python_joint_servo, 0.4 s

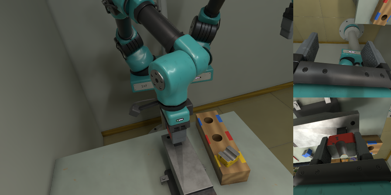R joints -20 49 76 -21 64 112, 720 -73 999, 0 0 -100, -99 -16 0, 50. L joints -9 20 88 -20 76 14, 594 318 1180, 0 0 -100, 0 -100 0, 94. Camera 1102 -119 1420, -80 -4 -60, 6 99 -14
right.servo_j([-0.356, 0.854, 1.323, -0.370, 1.117, 1.959])
right.gripper.move(0.050)
left.servo_j([-0.153, 0.347, 1.535, -0.356, 1.331, 0.251])
left.gripper.move(0.094)

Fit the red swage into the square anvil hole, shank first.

right.servo_j([-0.352, 0.860, 1.333, -0.374, 1.101, 1.963])
right.gripper.move(0.040)
